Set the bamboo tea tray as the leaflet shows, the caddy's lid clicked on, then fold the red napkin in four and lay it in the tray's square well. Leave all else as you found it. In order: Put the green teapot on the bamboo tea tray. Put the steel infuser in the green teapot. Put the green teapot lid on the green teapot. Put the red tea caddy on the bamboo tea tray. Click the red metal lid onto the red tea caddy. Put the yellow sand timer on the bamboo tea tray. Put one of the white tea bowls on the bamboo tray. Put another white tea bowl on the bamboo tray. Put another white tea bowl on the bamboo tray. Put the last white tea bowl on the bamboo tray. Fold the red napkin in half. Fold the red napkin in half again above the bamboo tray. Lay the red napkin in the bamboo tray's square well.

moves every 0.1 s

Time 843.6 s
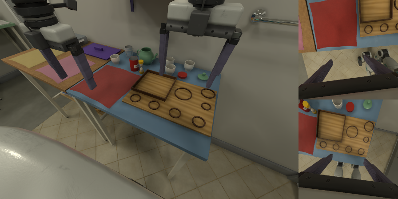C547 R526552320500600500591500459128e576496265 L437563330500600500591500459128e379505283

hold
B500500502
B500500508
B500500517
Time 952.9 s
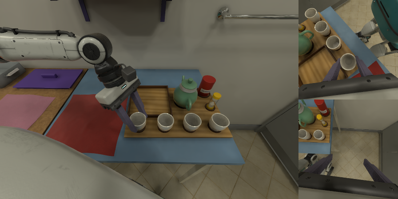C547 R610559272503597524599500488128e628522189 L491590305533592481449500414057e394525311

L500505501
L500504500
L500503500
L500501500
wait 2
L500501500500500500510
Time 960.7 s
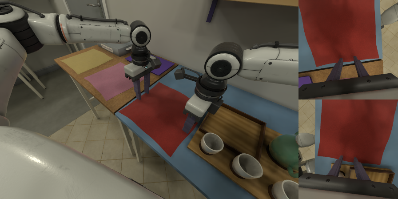C547 R538597305500600500568500574044e599517262 L492597348500600500432500426044e421520324

R500510500 L500511499
R500509501 L499509500
R500508500500499500500 L499508500
R500505500 L500505500
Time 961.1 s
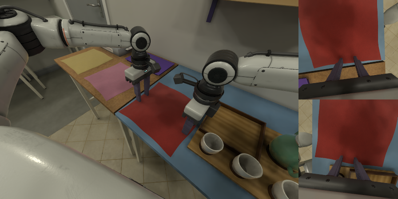C547 R538601306500600500567500574044e599519263 L492600348500600500433500426044e421522325

hold
R500503500
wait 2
R500503500500500500490 L500504499499500500490
R500503500500500500490 L500504499499500500490
R500503500500500500490 L500504499500500500490
R500503500500500500490 L500504500500500500490
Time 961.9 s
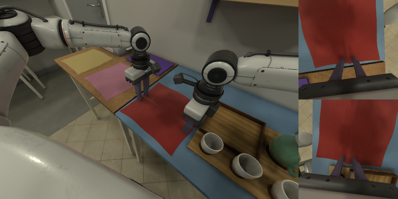C547 R538601306500600500567500574034e599520263 L492600348500600501433501426034e421522325

R500503500500500500490 L500504500499500500490
R501503500500500500490 L500504500499500500490
R501503500500500500490 L500504500500500500490
R501503500500500500492 L500504499500500500490
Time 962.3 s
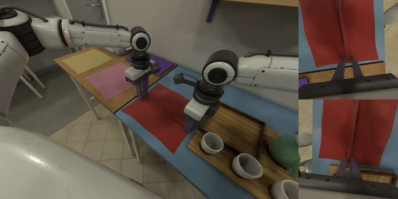C547 R538601306500600501567500574015e599519263 L492600348500600501433500426024e421522325

R500503500499500500493 L500504499499500500490
R500503500499500500495 L500504500499500500490
R500503500500500500495 L500504500500500500491
R501503500500500500495 L500504500500500500493
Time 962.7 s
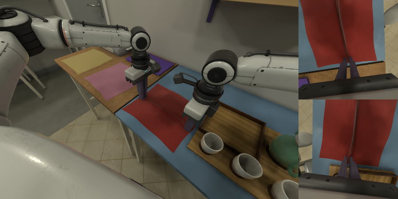C547 R538601306500600500567500574009e599520263 L492600348500600501433501426010e421522325

L499504499499500500495
hold
L499504500500500500495
hold
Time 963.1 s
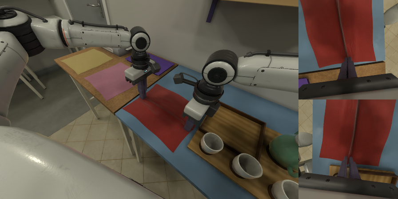C547 R538601306500600500567500574009e599520263 L492600348501600500433501426002e421522325

hold
L499504500499500501500
R500500499 L499502500
R500496499 L499497500
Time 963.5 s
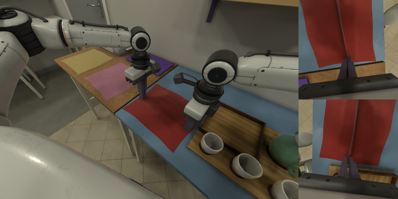C547 R538600306500600500567500574009e599519263 L492600348500600500433500426002e421522325

R501491500 L499492500
R500488500 L500489500
R500491500 L501491500
hold
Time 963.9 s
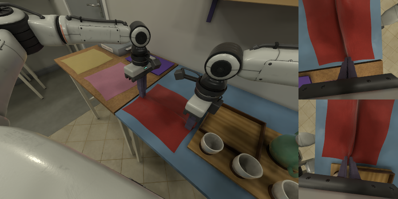C547 R538596306500600500567500574009e599518262 L492596347500600500433500426002e421521324

hold
R500500500
hold
R499494499e498493499 L499494499
R498483498499500501500 L498483498499500501500e500491498
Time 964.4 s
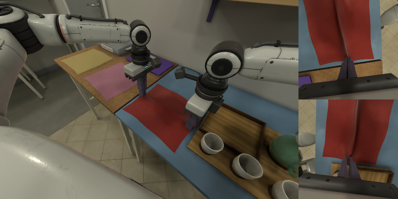C547 R538595305500600500567500574009e599516262 L492595347500600500433500426002e421520324

R496472495497500502500 L496471495497500502500e502484497
R495462493496500503500 L494462493496500503500
R492457491496500504500 L491458490496500504500
R489456488496500504500 L489456487496500504500
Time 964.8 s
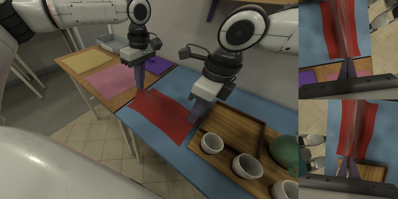C547 R536579303495600495567507574009e599510260 L489579344496600495433494426002e421513323

R487459485495500504500 L486458484495500505500
R484461481495499504500e493483497 L483461481495499505500e496483493
R481466478495499504500e493483497 L480466478495499504500e491485491
R478474476495499503500 L477473475495500504500e487488490
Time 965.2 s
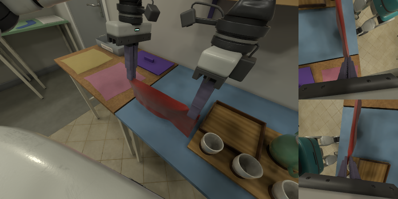C547 R527560293489599488565517574009e595502258 L481560334489599487435484426002e417505318

R479484477496499503500 L479484476496500504500e487488489
R483495480496500503500 L482495479496499504500e487492491
R490505488497500503500 L489505487
R499514500 L498514499
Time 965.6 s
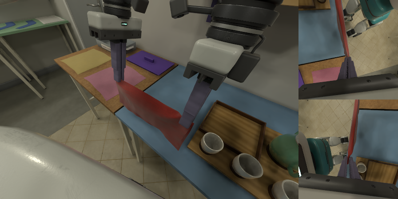C547 R521559286485597483564522573009e595502259 L474559327485598484436478426002e413504316

R507520509500500500500 L507519508
R512522514501500499500 L512521513501500499500
R515522517502500499500 L514523517
R517523519502500498500 L516524519502500498500
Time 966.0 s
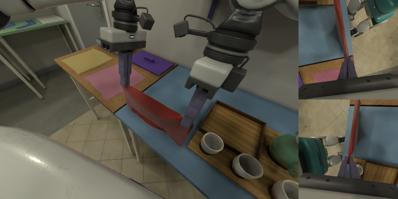C547 R526568292486598484564522574009e597508260 L478568332486598484436478426002e417507319

R518524521503500498500 L518524520503500498500e515505507
R518524521503500498500 L518524521503500498500e515506507
R518524521503500498500 L519524522503500497500e515508507
R519524522503500497500e501507502 L519524522503500497500
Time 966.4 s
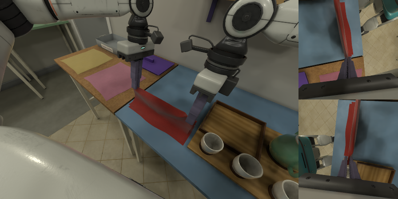C547 R534579301489599487565517574009e599513261 L487579341489599487435483426002e424510323

R519523522504500497500 L519523522504500497500
R519522522504500497500 L519522522504500497500e513516507
R520522523504500497500 L519522523504500496500e514516507
R519521524504500497500 L520521524504500496500
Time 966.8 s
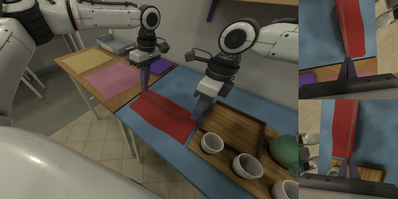C547 R543589311493599492565510575009e599517262 L495589351493599492435490425002e431516326

R520518524504500496500 L521518524505500497500
R522515525504500496500 L522515525505500497500
R521511524504500497500 L521511524504500496500
R518506521504500498500 L518506521503500497500
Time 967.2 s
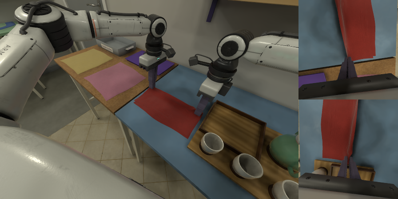C547 R552596322498600498565503576009e598521264 L505596362498600498435497424002e440521328

R512503514503500498500e498498501 L512503514503500498500
R505501506 L506501506
hold
hold
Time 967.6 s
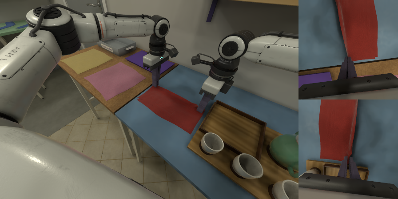C547 R555596326500600500565500576009e598521264 L508597366500600500434500424002e443522328

hold
R500500499500500500535 L499500500500500500540
L499500500500500500540
L500500500500500500540
L500500500500500500540
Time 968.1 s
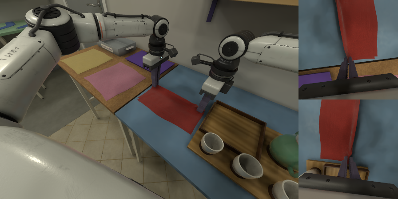C547 R555596325500600500565500576019e598521264 L508597366500600500435500424027e443522328

L500500500500500500528
hold
R501500501 L501500501
R505500506 L505500505
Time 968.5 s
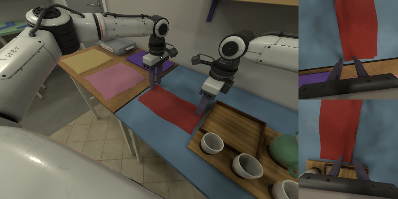C547 R555596326500600500565500576044e598521264 L508596366500600500435500424044e443522328

R509500511 L510500511
R512503514 L512502514e524502500
R512505514500501500500 L513505514
R503503506500504500500 L511503510500504500500
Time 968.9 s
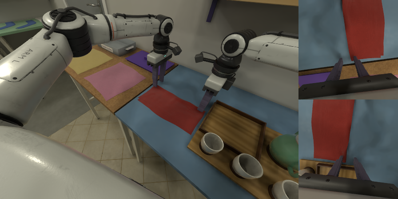C547 R560598331500600500566500575044e596523266 L513598372500600500435500424044e452524327

R492499497501507499500 L509499505501508499500
R482495489501512499500 L508495501501512499500
R475493485501517499500 L509494497501516499500
R473495485500518500500 L510495495501518499500
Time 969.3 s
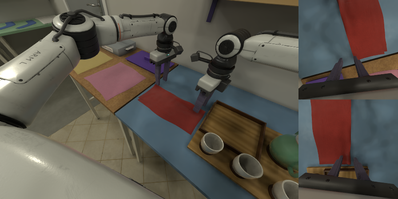C547 R553596327501600501578498562044e595521266 L517596372501600500422501438044e456525327

R472496486500518500500e492491503 L510495494501519500500
R473497487500519500500e490490504 L510497493500519500500
R473498488500519500500 L510498492500518500500
R475498491500518500500 L510498491500518500500
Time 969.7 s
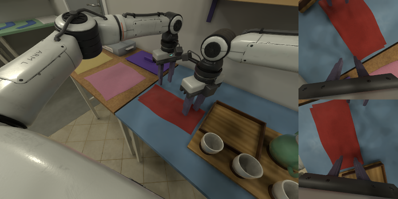C547 R541595321502600501593498537044e591517267 L521595369501600501407501463044e458524327

R475498493499518501500 L510498489500518500500
R476499495499519501500 L509499489500518500500e504496499
R477499496500519500500 L509500488500518500500
R478499497500518500500 L508499487500518500500
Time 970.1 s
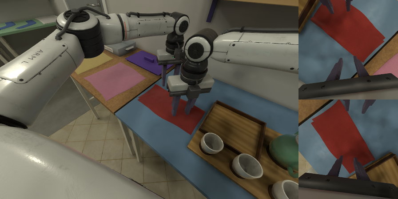C547 R530594319502600500600498509044e585515270 L526594364501600501400501490044e460523326

R479499499500518501500 L508499487499518500500
R481499501500518501500e486495504 L507500487499518500500
R483500501500518501500 L507500486500518500500
R484500502500518500500 L506499485500518500500
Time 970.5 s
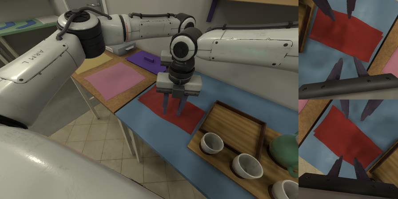C547 R521594319501600500598499481044e579514272 L529594358501600500402501519044e460523326

R484500503500518500500 L505500485500518500500
R486500504500519500500 L504501485500518500500e499497500
R488500505501519501500 L504501485500518500500e500497500
R489500505501518501500 L503500485500518500500e498497500
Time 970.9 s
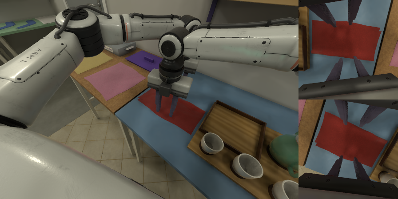C547 R515594321501600500589499454044e572514274 L531594351501600500411500545044e460522326

R490501505500517501500 L502500486500518500500
R492501505500514500500 L502500490500514500500
R496500504501510500500 L501500492500510501500
R498500502501505500500 L500500495500506501500
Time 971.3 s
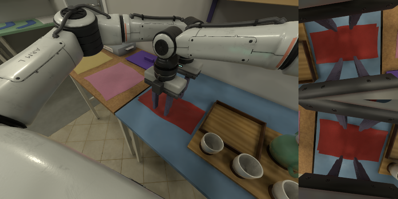C547 R512594323500600500576500436044e569514275 L532594346500600500423500564044e459522326

hold
hold
R498504497500501501500 L500504498
R496508493 L501509496500501500500
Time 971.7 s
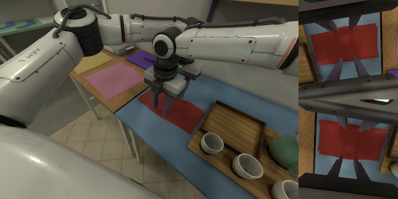C547 R511595322500600500575500434044e569514275 L532595346500600500425500566044e459522326

R497512494500501500500 L500512497
R498513497 L500513499
R499511499e498502501 L500512500
R500508500 L500508500
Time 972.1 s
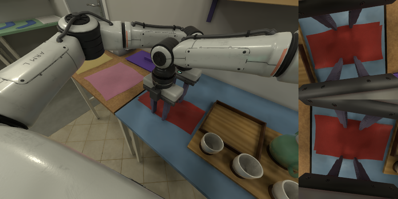C547 R510600320500600500575500433044e568516276 L532600345500600500425500566044e459525326

R500504500 L500504500
hold
hold
R500502500499500500490 L500504500499500500490
R500502500499500500490 L500504500499500500490
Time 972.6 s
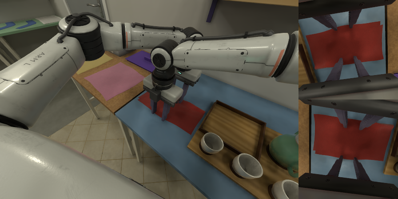C547 R510600321500600500575500433044e568516276 L532600345500600500425500566044e459525327

R500502500500500500490 L500504500500500500490
L500504500500500500490
R500502500500500500490 L499504500500500500490
R500502500499500500490 L499504500500500500490
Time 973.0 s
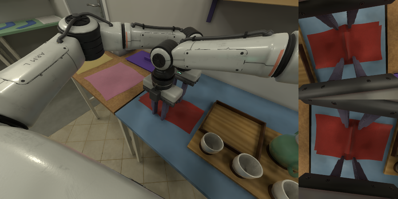C547 R510600321500600501575500433034e568516276 L532600345500600500425500566034e459525327

R500502500499500500490 L500504500500500500490
R500502500500500501490 L500504500499500501490
R500502500500500500490 L499504500499500501490
R500502500500500500490 L499504500500500500490
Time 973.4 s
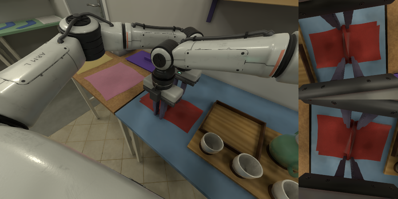C547 R510600321500600500575500433014e568516276 L532600345500600500425500566023e459525327

R500502500500500500491 L499504500500500500490
R500502500499500500493 L500504500500500500492
R500502500499500500495 L499504500500500500492
R500502500500500500495
